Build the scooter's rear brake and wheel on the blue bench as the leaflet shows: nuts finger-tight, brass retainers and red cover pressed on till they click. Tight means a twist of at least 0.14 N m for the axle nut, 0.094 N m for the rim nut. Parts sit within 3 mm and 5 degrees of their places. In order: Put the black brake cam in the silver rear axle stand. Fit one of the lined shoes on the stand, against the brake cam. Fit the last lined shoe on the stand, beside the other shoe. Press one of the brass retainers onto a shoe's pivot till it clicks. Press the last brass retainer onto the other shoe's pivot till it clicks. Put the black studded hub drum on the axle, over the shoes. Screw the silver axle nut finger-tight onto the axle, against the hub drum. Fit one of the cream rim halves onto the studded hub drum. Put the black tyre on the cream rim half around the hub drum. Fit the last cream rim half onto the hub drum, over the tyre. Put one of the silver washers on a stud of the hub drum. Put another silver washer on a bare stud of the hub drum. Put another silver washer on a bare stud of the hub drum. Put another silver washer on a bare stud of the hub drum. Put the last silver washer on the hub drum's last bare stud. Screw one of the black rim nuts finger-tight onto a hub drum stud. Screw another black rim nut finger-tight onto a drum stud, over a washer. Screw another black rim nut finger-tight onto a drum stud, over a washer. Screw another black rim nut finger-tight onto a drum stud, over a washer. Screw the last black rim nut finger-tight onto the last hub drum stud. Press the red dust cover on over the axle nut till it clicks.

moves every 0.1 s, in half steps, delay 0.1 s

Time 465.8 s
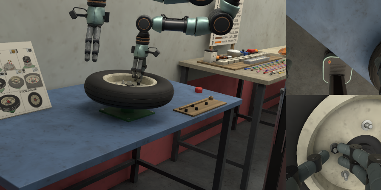C516 R506591656500600500462500408012t500485646i512514647m488514646e585522651 L466550553500600500500500600126t500575645i512426647m488426647e544491537

hold
R502498498
hold
R502498498500492498500t500499500i500501500m500501500
R500500500500458498500
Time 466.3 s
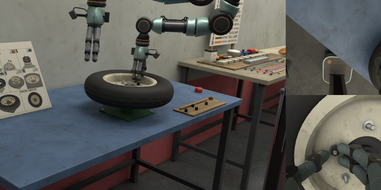C516 R506592656500600500464500407012t500485646i512514647m488514646e585522650 L466550553500600500500500600126t500575645i512426647m488426647e544491537

R500504500500422500500
R500500498500404500500
R498494498500398500500
R495490491500398500500
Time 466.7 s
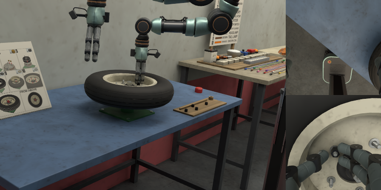C516 R505592656501600500525500403014t500484646i512515647m488515646e584522650 L466550553500600500500500600126t500575645i512426647m488426647e544491537

R495494487500398500500
R499502488500398500500
R505506494500406500500
R506510497500438500500
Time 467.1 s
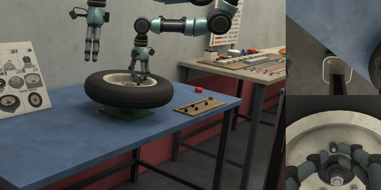C516 R504593654501600500582500442014t500484646i512515647m488515646e583522649 L466550553500600500500500600126t500575645i512426647m488426647e544491537

R504512498500474500500
R502508498
hold
hold
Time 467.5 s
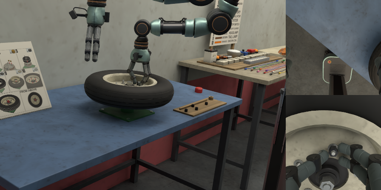C516 R505595654501600500588500452014t500484646i512515647m488515646e583522648 L466550553500600500500500600126t500575645i512426647m488426647e544491537

hold
R502498498500502502500
Rt500504500i500495500m500496500
Rt500505500m500495500
R500496500t500505500i500494500
Rt500501500i500499500m500495500
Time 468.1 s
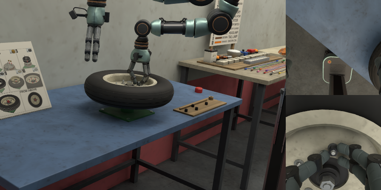C516 R505595654500600500587500452008t500487646i512512647m488512647e583522648 L466550553500600500500500600126t500575645i512426647m488426647e544491537

Ri500499499m500495500
Rm500495500
Rt500502499i500497499m500498500
Rt500509497i500491497m500496498
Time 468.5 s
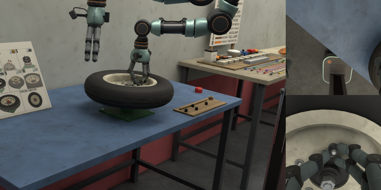C516 R504595654500600500587500451006t500487646i512513647m488507647e583522648 L466550553500600500500500600126t500575645i512426647m488426647e544491537

R502498498500502500500t500513494i500488495m500493496
R502498498500516500500t500512495
R502498500500530500500i500487495
R502496500500536502500
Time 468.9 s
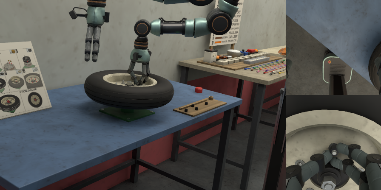C516 R504595654500600500584500445000t500490645i512512647m488501643e583522648 L466550553500600500500500600126t500575645i512426647m488426647e544491537

R502496500500536502500
R502496500500536500500
R500496500500534500500t500512494i500485494m500497499
R502496500500524500500t500515493i500483493m500495498
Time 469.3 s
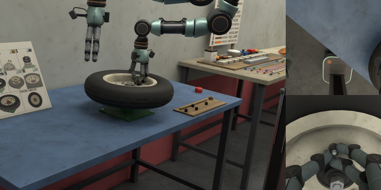C516 R504595654500600500567500426000t500490645i512512647m488501643e583522649 L466550553500600500500500600126t500575645i512426647m488426647e544492537

R502496498t500517491i500481492m500494497
Rt500519490i500479490m500493496
Rt500521488i500477489m500492495
Rt500522487i500476488m500491495
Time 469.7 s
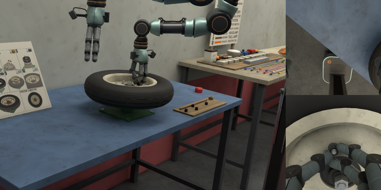C516 R504595654500600500562500421000t500491644i512513647m488497642e583522649 L466550553500600500500500600126t500575645i512426647m488426647e544492537

Rt500522488
Rm500493496
R504496498500494500500
R504498498500488500500
R504498498500486500500
R504496498500488502500
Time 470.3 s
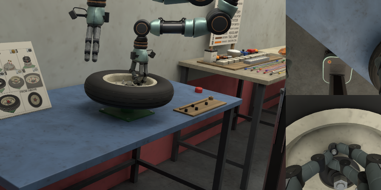C516 R504595654500600500566500425000t500491645i512513647m488497642e583522649 L466550553500600500500500600126t500575645i512426647m488426647e544492537

hold
R502496498500498500500
hold
hold
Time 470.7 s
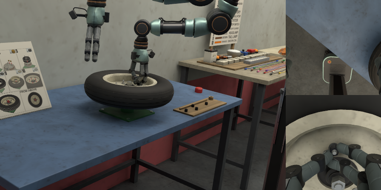C516 R504595654500600500570500428000t500491644i512513647m488497642e583522649 L466550553500600500500500600126t500575645i512426647m488426647e544492537

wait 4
R504496496
hold
hold
R502496498500494502500
R502496498500490502500
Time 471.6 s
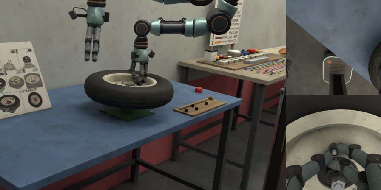C516 R504595654500600499571500429000t500491645i512513647m488497642e583522649 L466550553500600500500500600126t500575645i512426647m488426647e544492537

R502496498500488500500
R502496498502486500500
R500496500502486500500t500520489i500475488
R500496500500486500500t500515492i500479490m500497498
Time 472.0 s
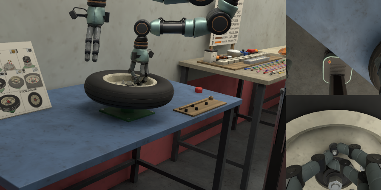C516 R504595654500600500577500437000t500492644i512513647m488497642e583522649 L466550553500600500500500600126t500575645i512426647m488426647e544492537

R500494500500488502500t500509496i500483493m500501501
R500496500500488502500
R500496502500486500500t500511495i500482492m500499500
R498496502500486500500t500514493i500480491m500496498
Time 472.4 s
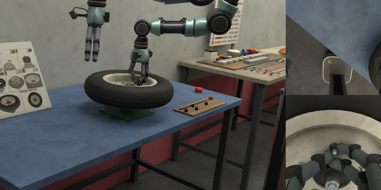C516 R504595654500600499583500444000t500491645i512513647m488499643e583522649 L466550553500600500500500600126t500575645i512426647m488426647e544491537

Rt500516492i500478490m500494497
Rt500518490i500476488m500493496
Rt500520489i500474487m500492495
hold
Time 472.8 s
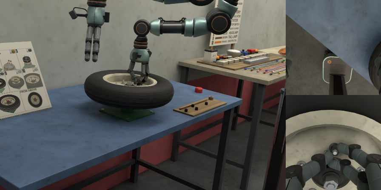C516 R504595654500600499585499447000t500492645i512513647m488497642e582522649 L466550553500600500500500600126t500575645i512426647m488426647e544491537

Rm500492496
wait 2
R500496502502514502500
R500496502502532502500
R500496502500540500500
R500496502500542500500
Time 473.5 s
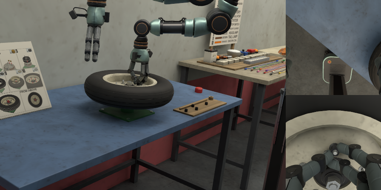C516 R504595654500600500577500436000t500492645i512513647m488497642e582522649 L466550553500600500500500600126t500575645i512426647m488426647e544491537

R500496502500542500500
R500496502500538500500
R500496502500526500500
hold
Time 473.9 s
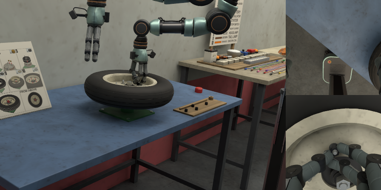C516 R504595655500600499557499418000t500492645i512513647m488497642e582522649 L466550553500600500500500600126t500575645i512426647m488426647e544491537

hold
hold
Rt500510496i500486495m500496498
R502496500502502502500t500499500i500499500m500499500
Rt500498500i500501500m500502500
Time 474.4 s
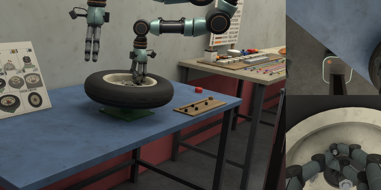C516 R504595655500600500555500416000t500491645i512514648m488497642e582522649 L466550553500600500500500600126t500575645i512426647m488426647e544491537

Rt500498499i500502499m500503500
R500498498t500497499i500503499m500504500
Rt500496500i500504499m500511502
Rt500496501i500502499m500513503
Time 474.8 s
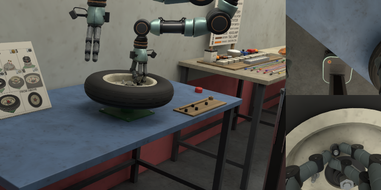C516 R503595655500600500554500416005t500487644i512518647m488501642e582522649 L466550553500600500500500600126t500575645i512426647m488426647e544491537

Rt500497501m500512504
Rm500508503
Ri500499500m500505502
Rt500499500i500498500m500503501
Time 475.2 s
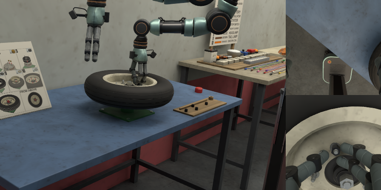C516 R503595655500600500554500416014t500484645i512519647m488513646e582522649 L466550553500600500500500600126t500575645i512426647m488426647e544491537

R504500500i500497500
hold
Rm500501500
Ri500498500
hold
R502496498t500499500m500501500
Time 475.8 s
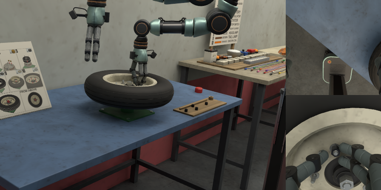C516 R504595655500600500554500416015t500484645i512517647m488515647e583522649 L466550553500600500500500600126t500575645i512426647m488426647e544491537

R502492498i500498499
R502482498
R504466500
R522452504
